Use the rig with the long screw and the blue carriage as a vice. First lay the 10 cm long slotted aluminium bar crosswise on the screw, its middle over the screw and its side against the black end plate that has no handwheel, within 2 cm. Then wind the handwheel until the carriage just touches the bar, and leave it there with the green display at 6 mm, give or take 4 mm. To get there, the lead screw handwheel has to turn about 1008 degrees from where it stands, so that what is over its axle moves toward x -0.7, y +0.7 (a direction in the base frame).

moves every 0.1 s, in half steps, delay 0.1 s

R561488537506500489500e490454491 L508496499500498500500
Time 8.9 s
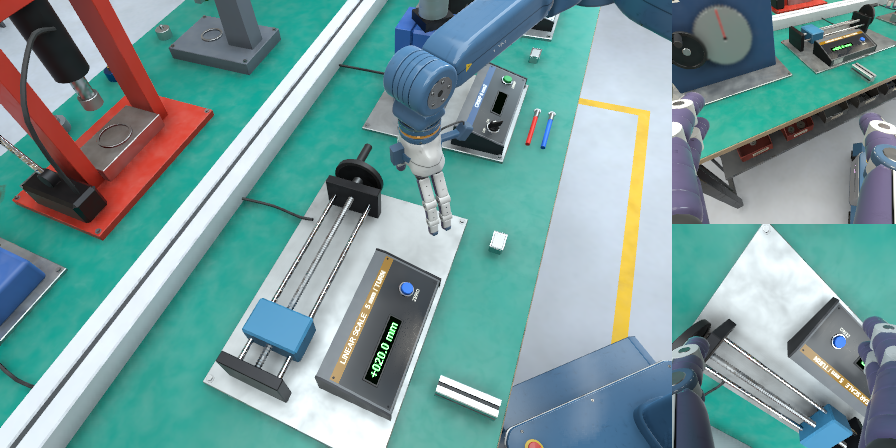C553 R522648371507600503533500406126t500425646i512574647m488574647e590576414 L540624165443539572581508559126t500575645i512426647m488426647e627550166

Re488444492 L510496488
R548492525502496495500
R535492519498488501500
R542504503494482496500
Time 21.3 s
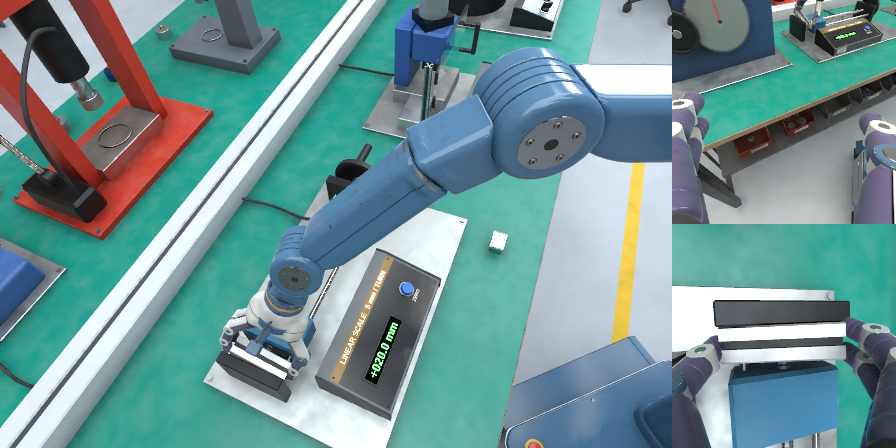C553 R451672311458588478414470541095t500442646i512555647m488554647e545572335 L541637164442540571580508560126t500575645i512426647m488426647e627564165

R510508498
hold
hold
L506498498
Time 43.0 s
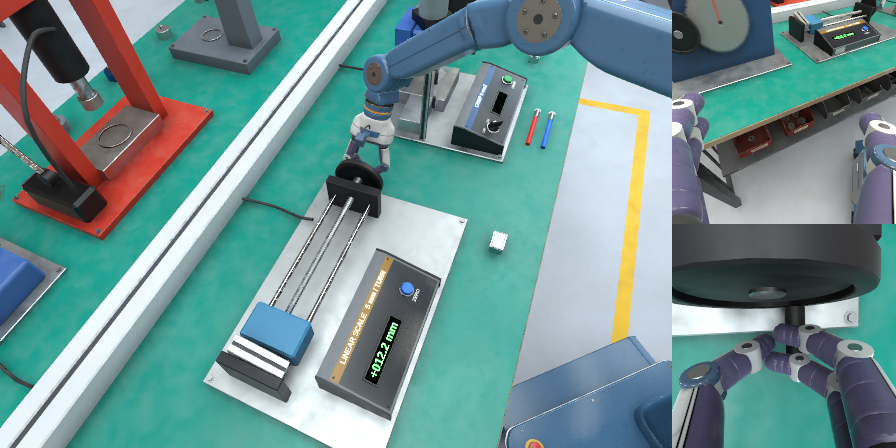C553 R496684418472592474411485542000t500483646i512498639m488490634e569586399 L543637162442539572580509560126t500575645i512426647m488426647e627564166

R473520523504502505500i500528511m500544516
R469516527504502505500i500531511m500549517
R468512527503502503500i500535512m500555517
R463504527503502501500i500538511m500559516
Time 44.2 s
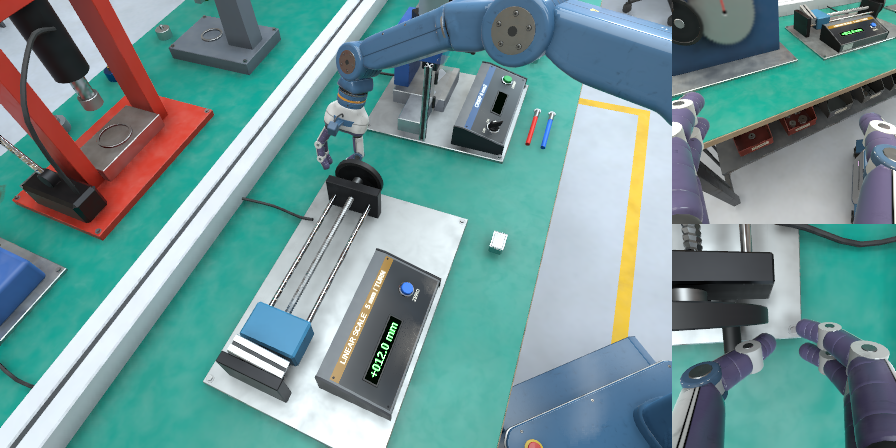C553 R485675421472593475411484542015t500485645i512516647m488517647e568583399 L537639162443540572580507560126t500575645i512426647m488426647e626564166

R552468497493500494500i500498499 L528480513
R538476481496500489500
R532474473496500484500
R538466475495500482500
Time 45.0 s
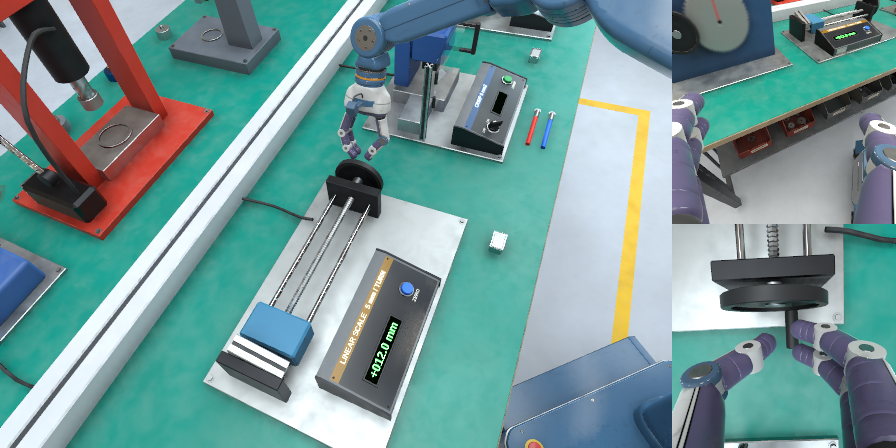C553 R499665418485593467410500543012t500485645i512514646m488514647e578578406 L541636164442540571580509560126t500575645i512426647m488426647e627563165

R512492493
hold
hold
R522504500501502504500t500494500i500506500m500506500
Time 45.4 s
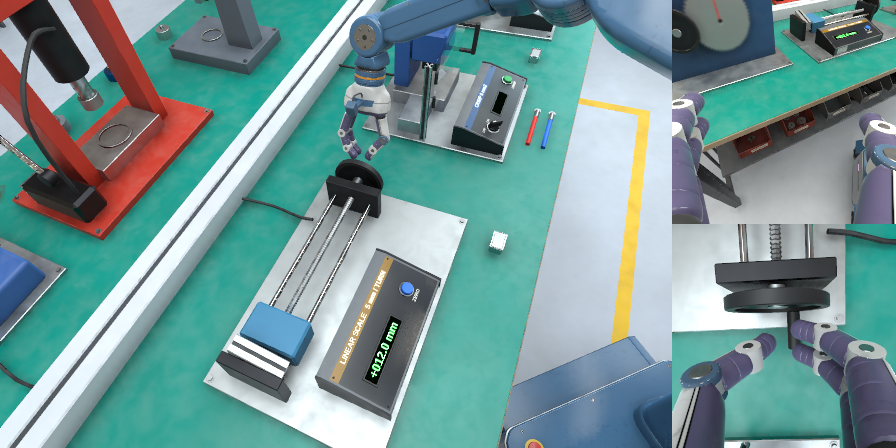C553 R498666417486594468410501543012t500485645i512514646m488514647e579578407 L540638164443540572580508560126t500575645i512426647m488426647e627564166

R517522500503502507500t500488500i500512500m500512500
R511534502504502509500m500511500
R507536502506500510500
R509536501506500510500
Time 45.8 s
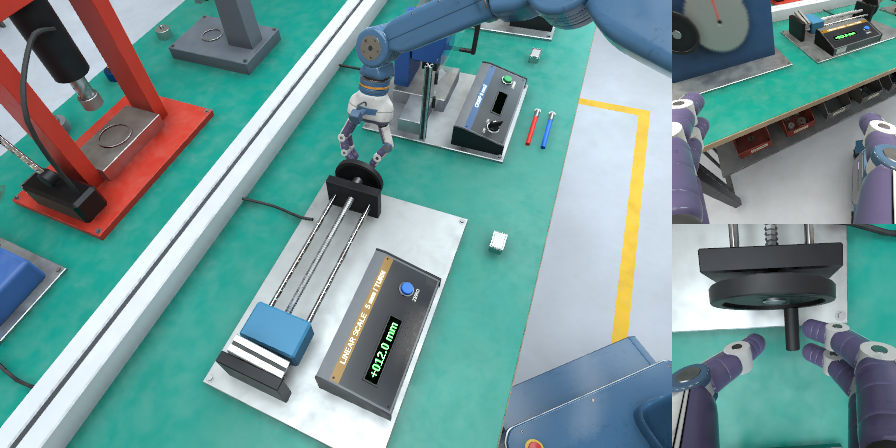C553 R497674418480593470410494543034t500474645i512525646m488525647e578580406 L540637164443540571580508560126t500575645i512426647m488426647e627564166

R511536502504502509500
R509536501502502506500
R506536500
R504536500503500503500
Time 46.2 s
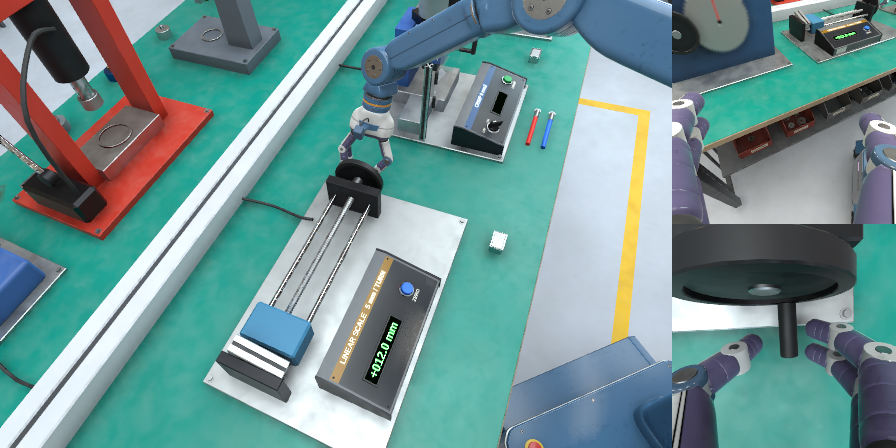C553 R497684419476593471410490543036t500473645i512526646m488526647e572584402 L540637164443540571580508560126t500575645i512426647m488426647e627564166

R504528500
R508512499501502502500
hold
hold
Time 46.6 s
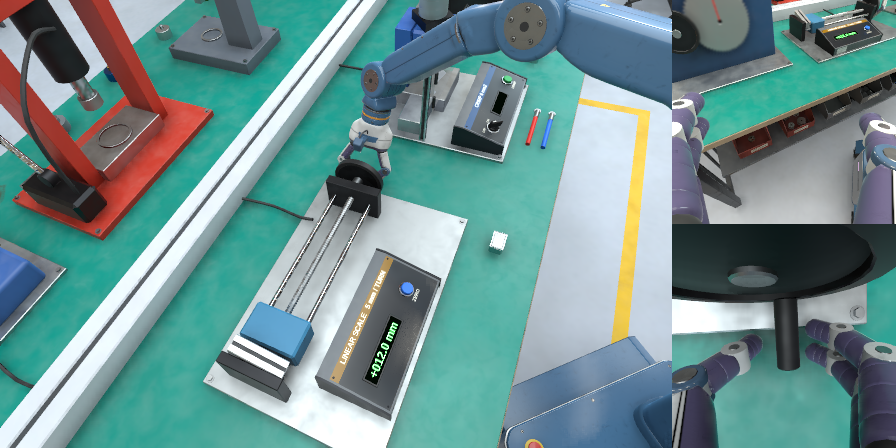C553 R496689419475593472411489543036t500473645i512526646m488526647e569587399 L540637164443540571580508560126t500575645i512426647m488426647e627564166

hold
R504502500t500506500i500494500m500494500
R500510500502500499500t500512500i500488500m500488500
R501506497t500502500i500499500m500498500
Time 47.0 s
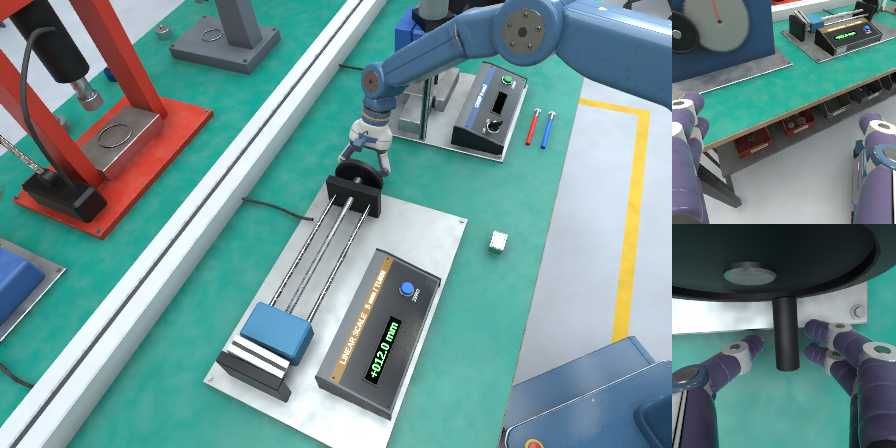C553 R496690419475593472411489543031t500476645i512523646m488524647e568588398 L540637164443540571580508560126t500575645i512426647m488426647e627564166

Rt500510497i500492498m500492497
R511500496499500498500t500518492i500485495m500485494
R509498496t500525489i500479493m500479492
Rt500518491m500485494
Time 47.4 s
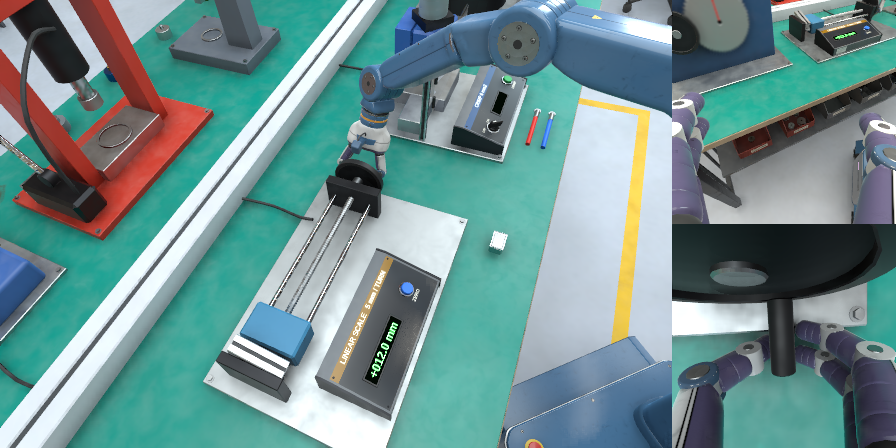C553 R495691419475593472410489543000t500495639i512509642m488507642e566590396 L540637164443540571580508560126t500575645i512426647m488426647e627564166

Rt500510496i500489497m500491497
Rt500503500i500496500m500496500
R511490500t500497503i500500502m500501502
R509482501503500501500t500495504i500502503m500503503
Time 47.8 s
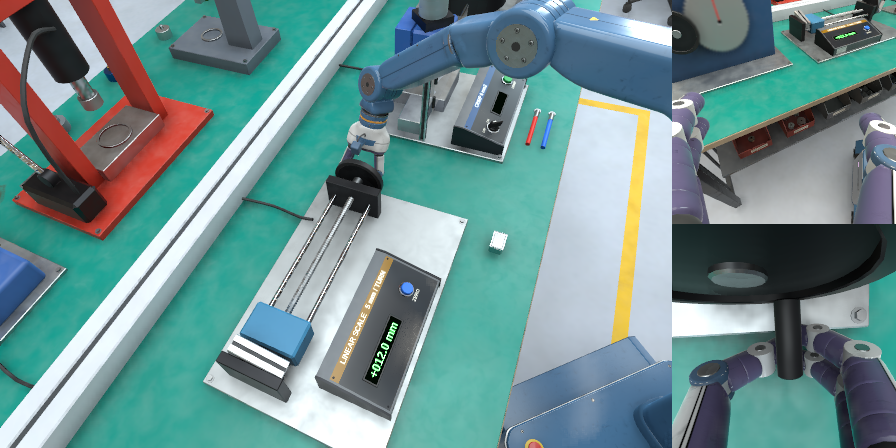C553 R495691419475593472410489543000t500498639i512506642m488505642e566590396 L540637164443540571580508560126t500575645i512426647m488426647e627564166

R505474502503500503500t500494504i500503503m500503502
R500476504502502506500t500495503m500503502
R496482506503500507500i500501501
R492482507505500507500t500499501
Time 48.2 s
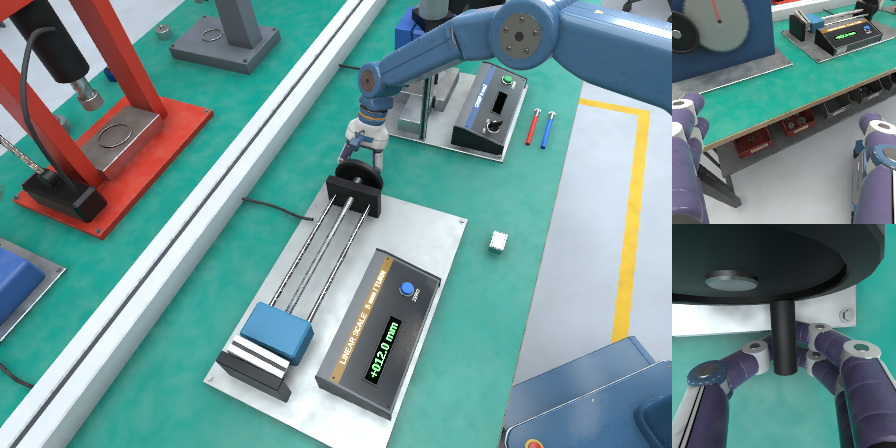C553 R493689420472592473411485543001t500491644i512509645m488508645e567589397 L540637164443540571580508560126t500575645i512426647m488426647e627564166

R488480509505500507500t500499501i500501501m500501501
R490474508505502507500t500494501i500505501m500506501
R494470507502502506500t500494501i500504501m500505501
R501474504501500504500t500494501
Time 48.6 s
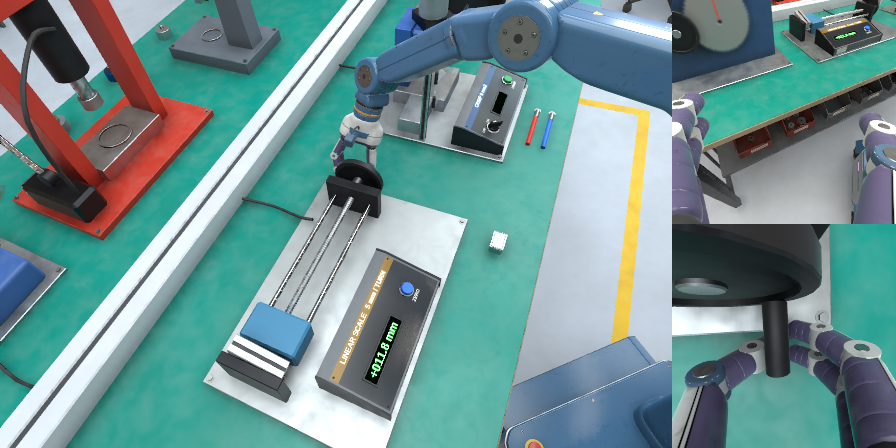C553 R489686422468592475412481543008t500486645i512512646m488511646e566588397 L540637164443540571580508560126t500575645i512426647m488426647e627564166

hold
Rt500499500
L509496501
R511486500t500502499
R509480501501502502500t500503499
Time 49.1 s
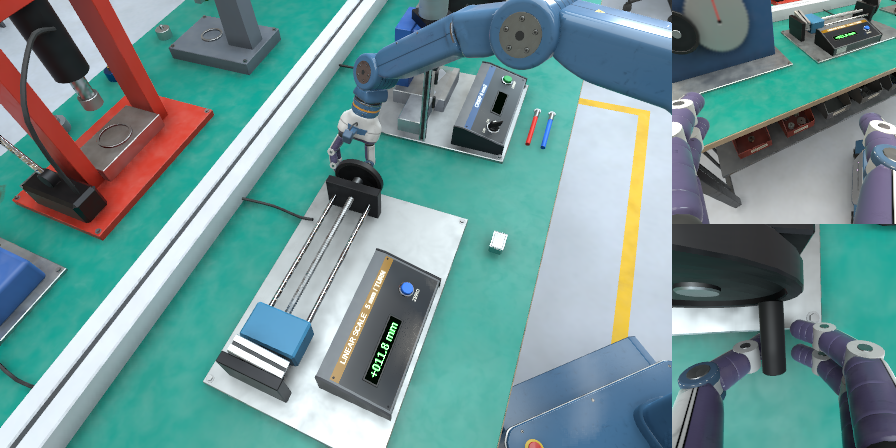C553 R488684422468591476411480542014t500482646i512513647m488513646e567588397 L540637164443540572580508560126t500575645i512426647m488426647e628563165

R504470500
R503460503
R505456502501500497500t500503500
R508458499499500496500
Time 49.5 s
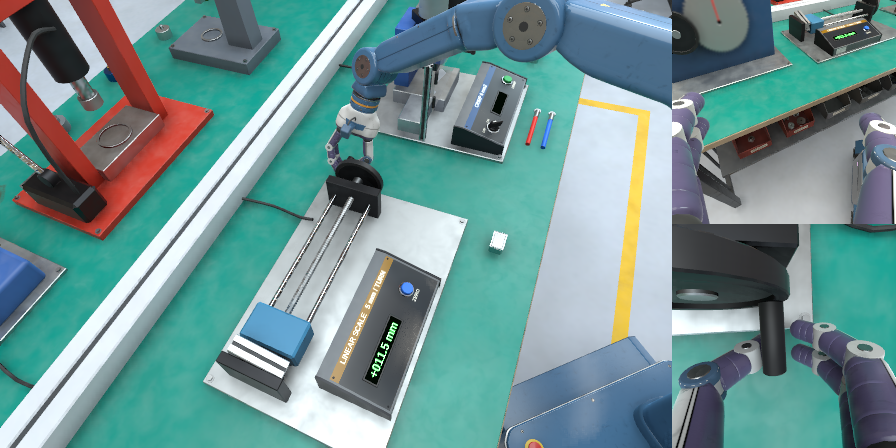C553 R487679423467591476412479542013t500483646i512513647m488513646e568585398 L540637164443540571580508560126t500575645i512426647m488426647e628563165

R514464497498502494500
R518466495498502494500t500504499
R525470493497500493500t500505498
R532472488496500491500t500506498
